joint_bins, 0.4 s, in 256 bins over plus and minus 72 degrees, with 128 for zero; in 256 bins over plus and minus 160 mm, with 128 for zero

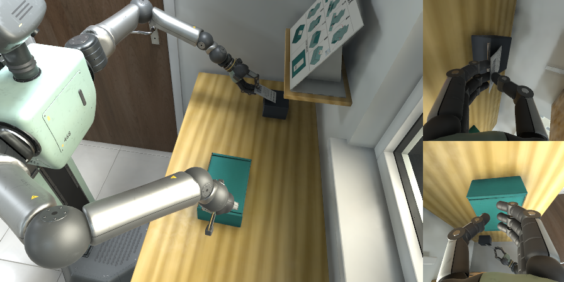R joints 111 30 -120 92 -44 26 -20, 600 -71 961, 4 42 -91, -100 3 -4, 12, tips 0 -16 145, 23 14 146, 0 14 146, -23 14 146. L joints 100 84 -120 92 -18 -7 -85, 643 571 926, 78 2 -62, 62 0 78, 0, tips 0 4 143, 23 -15 147, 0 -10 145, -23 -15 147. Torso joints 711. Base. Camera 655 -537 1810, -12 64 -76, 98 21 1

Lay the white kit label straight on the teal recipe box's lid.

128 128 128 128 128 128 128 25 128 128 128 128 128 128 128 128 128 128 128 128 138 128 140 142 95 120 140 0 128 129 128 128 128 128 128 131 126 128 128 128 128 128 128 128
